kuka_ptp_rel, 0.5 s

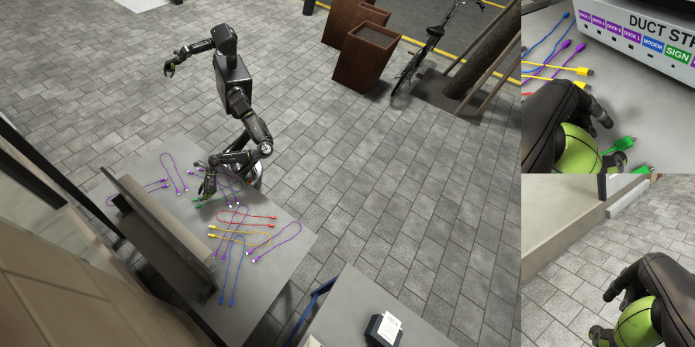R joints 104 112 -113 123 60 -37 78, 395 -449 185, 40 46 -79, 75 -67 -1, 18, tips 15 23 125, 15 69 125, 6 44 74, -10 40 66, -21 39 60. L joints -32 57 25 112 15 -69 118, 374 587 84, 55 2 -83, 4 -100 0, 17, tips 15 -24 124, 15 -69 125, 6 -44 74, -10 -40 66, -22 -39 60. Torso joints 459. Base. Camera 359 1301 1310, -25 -51 -82, -94 33 8

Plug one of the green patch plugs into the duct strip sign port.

R: GRIP(18.0)
L: PTP_REL {A1 5.53, A2 -3.74, A3 -7.54, A4 -5.56, A5 -7.87, A6 1.48, A7 6.11}
L: GRIP(17.3)
